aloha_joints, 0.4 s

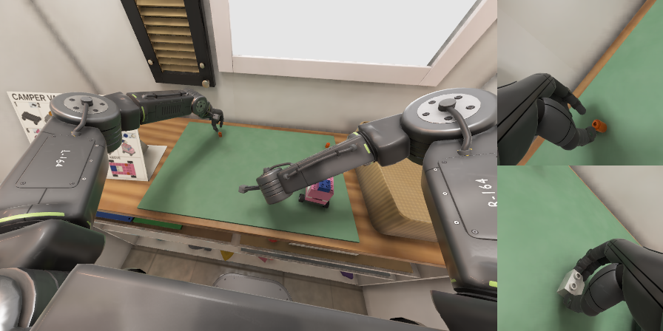R joints 100 13 -126 119 44 -72 122, 439 -6 29, 0 -1 -100, 100 0 0, 27, tips 13 20 104, 20 60 105, 5 59 105, -9 34 53, -18 33 49. L joints 93 33 -118 60 96 -33 15, 700 232 63, 0 0 -100, -97 26 0, 11, tips 13 -22 104, 14 -55 105, 5 -36 62, -8 -34 55, -18 -33 50. Torso joints 674. Base. Head 8 51. Camera 130 12 538, 62 9 -78, 15 -99 0
[1.628, 0.571, -2.052, 1.048, 1.682, -0.571, 0.266, 0.14, 0.013, -0.022, 0.104, 0.014, -0.055, 0.105, 0.005, -0.036, 0.062, -0.008, -0.034, 0.055, -0.018, -0.033, 0.050, 1.751, 0.229, -2.192, 2.079, 0.776, -1.260, 2.128, 0.33, 0.013, 0.020, 0.104, 0.020, 0.060, 0.105, 0.005, 0.059, 0.105, -0.009, 0.034, 0.053, -0.018, 0.033, 0.049, 0.674, 0.000, 0.000, 0.000, 0.148, 0.895]

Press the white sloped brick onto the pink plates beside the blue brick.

[1.627, 0.571, -2.053, 1.048, 1.680, -0.569, 0.268, 0.21, 0.013, -0.019, 0.104, 0.013, -0.060, 0.105, 0.005, -0.036, 0.062, -0.008, -0.034, 0.055, -0.018, -0.033, 0.050, 1.932, 0.384, -2.184, 2.210, 0.835, -1.115, 1.913, 0.14, 0.015, 0.041, 0.098, 0.019, 0.049, 0.103, 0.005, 0.050, 0.101, -0.009, 0.034, 0.051, -0.017, 0.033, 0.046, 0.675, 0.000, 0.000, 0.000, 0.146, 0.895]
